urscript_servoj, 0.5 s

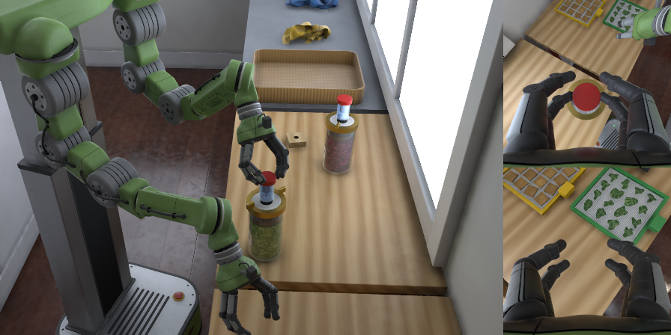R joints 15 -9 68 46 144 81 -93, 640 -396 113, 52 -35 -78, -56 -83 0, 60, tips 18 -38 147, 18 38 147, -18 38 147, -18 -38 147. L joints -25 -4 69 68 51 -115 114, 564 -89 269, 46 -46 -76, -70 -72 0, 35, tips 18 26 147, 18 -25 147, -18 -28 147, -18 27 147. Torso joints 749. Base. Camera 881 -1112 1111, -26 75 -61, 94 33 0
servoj([0.2536, -0.1487, 1.1886, 0.7961, 2.5162, 1.4135, -1.6255]) # right
rq_move(134) # right
set_thumb([0.018, -0.038, 0.147]) # right
set_index([0.018, 0.038, 0.147]) # right
set_middle([-0.018, 0.038, 0.147]) # right
set_ring([-0.018, -0.038, 0.147]) # right
servoj([-0.4375, -0.0696, 1.2071, 1.1809, 0.8817, -2.0043, 1.9924]) # left
rq_move(185) # left
set_thumb([0.018, 0.026, 0.147]) # left
set_index([0.018, -0.025, 0.147]) # left
set_middle([-0.018, -0.028, 0.147]) # left
set_ring([-0.018, 0.027, 0.147]) # left
set_torso([0.749])
set_base([0.000, 0.000, 0.0000])

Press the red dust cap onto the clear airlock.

servoj([0.2542, -0.1525, 1.1916, 0.7993, 2.5165, 1.4150, -1.6268]) # right
rq_move(132) # right
servoj([-0.4397, -0.0615, 1.2223, 1.1654, 0.8913, -2.0260, 2.0062]) # left
rq_move(186) # left
set_thumb([0.018, 0.025, 0.147]) # left
set_middle([-0.018, 0.004, 0.136]) # left
set_ring([-0.018, -0.003, 0.136]) # left
